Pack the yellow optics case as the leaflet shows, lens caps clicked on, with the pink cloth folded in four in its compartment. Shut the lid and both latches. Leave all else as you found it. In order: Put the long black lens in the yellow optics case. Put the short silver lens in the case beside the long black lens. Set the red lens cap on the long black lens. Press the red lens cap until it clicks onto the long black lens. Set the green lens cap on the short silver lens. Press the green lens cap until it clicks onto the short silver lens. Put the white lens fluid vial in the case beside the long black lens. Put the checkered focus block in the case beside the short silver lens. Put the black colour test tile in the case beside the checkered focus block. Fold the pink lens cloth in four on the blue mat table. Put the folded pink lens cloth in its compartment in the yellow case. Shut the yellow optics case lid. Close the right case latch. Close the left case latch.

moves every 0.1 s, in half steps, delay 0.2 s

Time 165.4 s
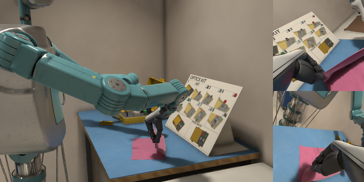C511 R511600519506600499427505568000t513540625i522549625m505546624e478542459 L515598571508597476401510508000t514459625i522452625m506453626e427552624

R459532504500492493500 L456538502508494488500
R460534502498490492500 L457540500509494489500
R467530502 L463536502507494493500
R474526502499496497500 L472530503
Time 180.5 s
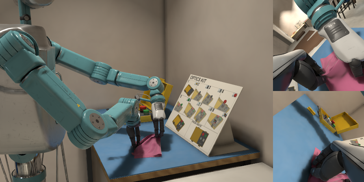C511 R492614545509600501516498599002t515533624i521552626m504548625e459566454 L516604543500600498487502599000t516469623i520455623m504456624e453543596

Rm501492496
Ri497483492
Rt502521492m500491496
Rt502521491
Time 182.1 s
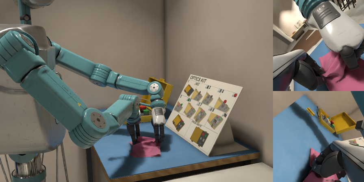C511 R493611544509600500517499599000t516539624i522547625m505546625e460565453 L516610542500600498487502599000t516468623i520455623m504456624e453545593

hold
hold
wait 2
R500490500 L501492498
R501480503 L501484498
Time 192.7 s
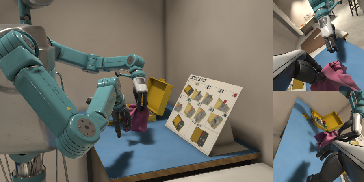C511 R481591524507600499532499595059t515510625i521584626m504584625e456564433 L498579560496600498464500593000t515462626i522449626m502453625e437535627

R512488460500518500500 L464498572502462501500
R510490459499518502500 L465498571500462500500
R511490462501516503500 L464498569500462500500
R509494468502514501500 L463500571502462501500
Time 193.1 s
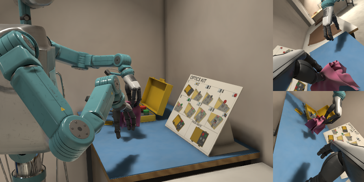C511 R483588514506600499547498588078t515500624i521593626m504593625e454563427 L489578577497600498436500577000t515461625i522449626m502453625e421532639

R509498472500512500500 L465502568502464501500
R506500480499508502500 L474506554502472501500
R504502486499504502500 L483506537502482501500
R502502494500502500500 L492504519500490500500
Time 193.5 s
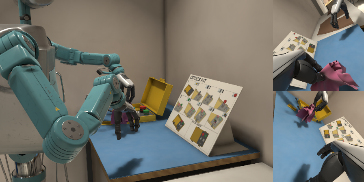C511 R485587507505600499556498583078t515500624i521593626m504593625e451561421 L482578592498600498418500557000t515461625i522449626m502453625e405526646

L497502505
hold
L500500500
hold
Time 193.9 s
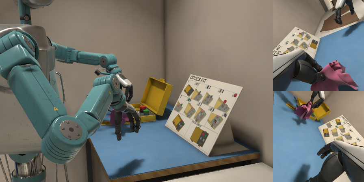C511 R486587506504600499557498582078t515500624i521593626m504593625e451561420 L480579595498600497414500552000t515461625i522449626m502453625e400523648

hold
hold
hold
hold
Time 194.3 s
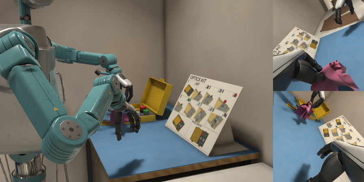C511 R486587506504600499557499582078t515500624i521593626m504593625e451561420 L480579595498600498414499552000t515461625i522449626m502453625e400523648

hold
hold
hold
hold
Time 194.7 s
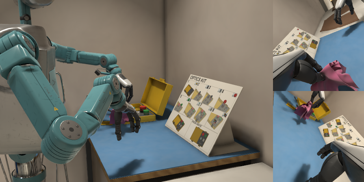C511 R486587506504600499557499582078t515500624i521593626m504593625e451561420 L480579595498600498414499552000t515461625i522449626m502453625e400523648

hold
hold
hold
hold
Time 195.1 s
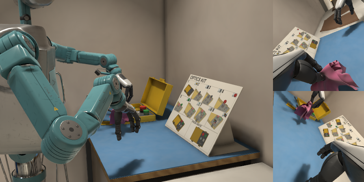C511 R486587506504600499557499582078t515500624i521593626m504593625e451561420 L480579595498600498415499552000t515461625i522449626m502453625e400523648

B498503498
B492510492
B484521485
R496498502 B477531478
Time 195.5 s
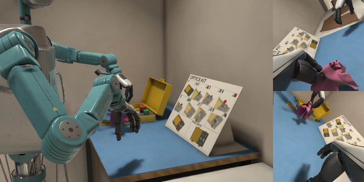C511 R485588506504600499557499582078t515500624i521593626m504593625e450561420 L480579595498600498415499552000t515461625i522449626m502453625e400523648

B471539472
B467544467
B464548464
B463550463
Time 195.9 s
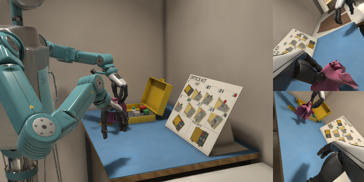C511 R471587512504600499563498578078t515500624i521593626m504593625e433561427 L472579601498600498419499558000t515461625i522449626m502453625e397523658

B464549464
B467545467
B471539471
B477532476
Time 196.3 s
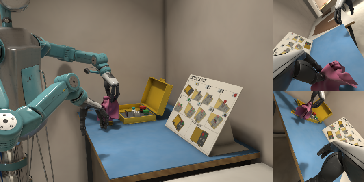C511 R450587522504600498571498570078t515500624i521593626m504593625e403561442 L462579611497600498426499567000t515461625i522449626m502453625e394523675

B483523483
B490513490
hold
hold
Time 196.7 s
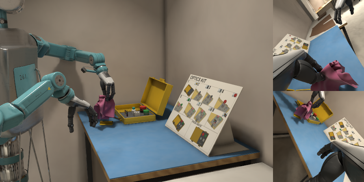C511 R439587529504600497576499565078t515500624i521593626m504593625e385561454 L457579617497600498431500572000t515461625i522449626m502453625e393523687

hold
hold
hold
hold
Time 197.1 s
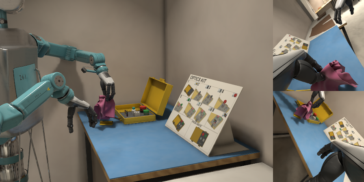C511 R440587528504600498576499565078t515500624i521593626m504593625e383561454 L457579616497600498431499572000t515461625i522449626m502453625e394523688

hold
hold
hold
hold
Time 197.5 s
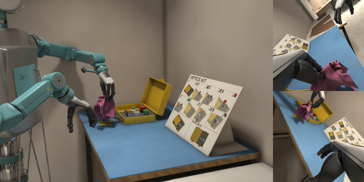C511 R439587528504600498576499565078t515500624i521593626m504593625e383561454 L457579617497600498431499572000t515461625i522449626m502453625e393523688

hold
hold
hold
hold
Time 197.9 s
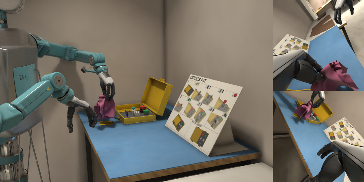C511 R439587529504600498576499565078t515500624i521593626m504593625e383561454 L457579617497600498431499572000t515461625i522449626m502453625e393523688

hold
hold
hold
hold
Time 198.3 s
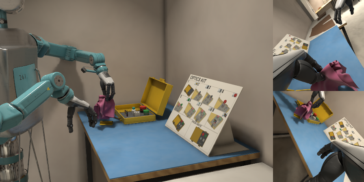C511 R439587529504600498576499565078t515500624i521593626m504593625e383561454 L457579617497600498431499572000t515461625i522449626m502453625e393523688

hold
hold
hold
hold
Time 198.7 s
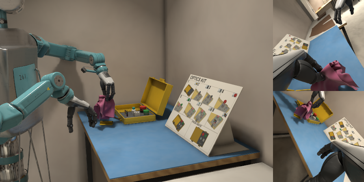C511 R439587529504600498576499565078t515500624i521593626m504593625e383561454 L457579617497600498431499572000t515461625i522449626m502453625e393523688

hold
Le494520498
Le491534495
Le492540491
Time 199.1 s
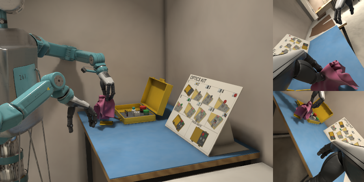C511 R439587529504600498576499565078t515500624i521593626m504593625e383561454 L457579617497600498431499572000t515461625i522449626m502453625e393523688

Le491542491
Le492546487
Le491552482
Le491558478
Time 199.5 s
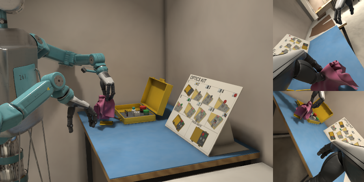C511 R439587529504600498576499565078t515500624i521593626m504593625e383561454 L457579617497600498431499572000t515461625i522449626m502453625e392532686

Le491562472
Le491566465
Le491568457
Le494570449
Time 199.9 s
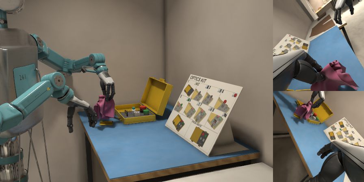C511 R439587529504600498576499565078t515500624i521593626m504593625e383561454 L457579617497600498431499572000t515461625i522449626m502453625e389544682

Le496568442
Le498566436
Le501560429
Le503552427
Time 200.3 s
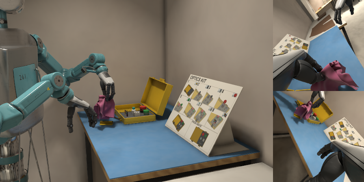C511 R439587529504600498576499565078t515500624i521593626m504593625e383561454 L457579617497600498431500572000t515461625i522449626m502453625e388559671

Le503532453
hold
hold
hold
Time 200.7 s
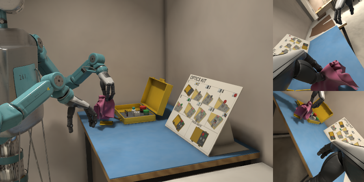C511 R439587528504600498576499565078t515500624i521593626m504593625e383561454 L457579617497600498431500572000t515461625i522449626m502453625e388569658

hold
hold
L498488512500498500500
L496476526501494498500
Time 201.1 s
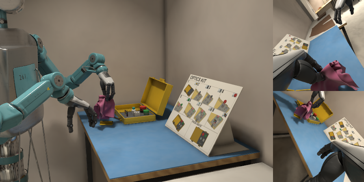C511 R439587529504600498576499565078t515500624i521593626m504593625e383561454 L457579617497600498431499572000t515461625i522449626m502453625e388569658

L490474543501484498500
L485480558502474501500
L484484568502468501500
L485490571500466500500e461502515
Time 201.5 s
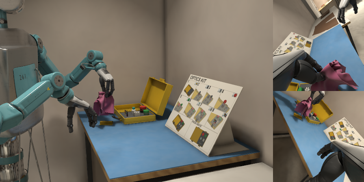C511 R439587529504600498576499565078t515500624i521593626m504593625e383561454 L455574623498600498425500566000t515461625i522449626m502453625e386568661

L485494571501466498500e461504508
L483496568503466499500
L483498570502464501500
L484500573502464501500
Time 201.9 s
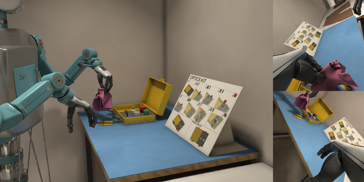C511 R439587529504600498576499565078t515500624i521593626m504593625e383561454 L452572639499600498411500545000t515461625i522449626m502453625e378568664

L485502571502464501500
L485504571503466499500
L483506570503466499500
L483510570502464501500
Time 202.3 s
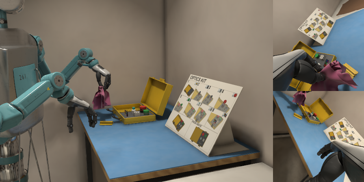C511 R439587529504600498576499565078t515500624i521593626m504593625e383561454 L448572654499600499402500520000t515461625i522449626m502453625e370568666

L484514566502466501500
L486518561502468501500
L491522546503476499500
L494524530501486498500
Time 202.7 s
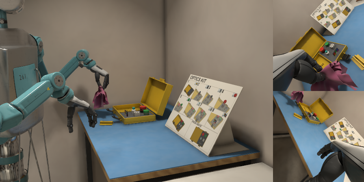C511 R439587529504600498576499565078t515500624i521593626m504593625e383561454 L445575669500600500400500494000t515461625i522449626m502453625e364569665

L497514514500494500500
L499506504
L500502500502500501500
Le502504494
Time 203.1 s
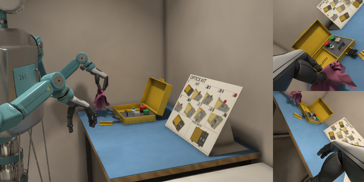C511 R439587529504600498576499565078t515500624i521593626m504593625e383561454 L443579675500600500401500485000t515461625i522449626m502453625e361570663

hold
hold
hold
hold
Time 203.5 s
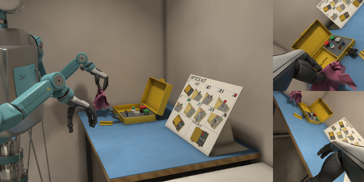C511 R439587529504600498576499565078t515500624i521593626m504593625e383561454 L443579675500600501401500485000t515461625i522449626m502453625e361571662

hold
L515508505500498500500
L532518511500496500500
L549528516500494500500
L559532520500492500500
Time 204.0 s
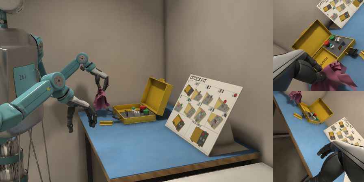C511 R439587529504600498576499565078t515500624i521593626m504593625e383561454 L444580675500600501401500484000t515461625i522449626m502454625e362571662

L564530522
L566528522500498500500
L567526520499500502500
L567526520499500502500
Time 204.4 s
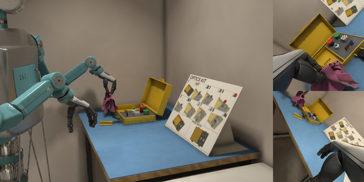C511 R439587529504600498576499565078t515500624i521593626m504593625e383561454 L456586679499600500402500480000t515461625i522449626m502454625e370570663

L567526520499500502500
L568530518499500504500
L566534518500500506500
L561540518499500508500
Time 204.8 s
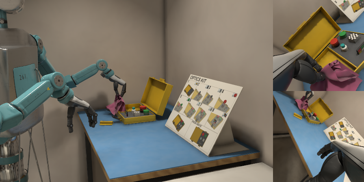C511 R439587529504600498576499565078t515500624i521593626m504593625e383561454 L471592684497600499402497480000t515461625i522449626m502454625e383567664

L554546516499500508500
L547548511499500508500
L537544508498500506500
L527536507499500504500
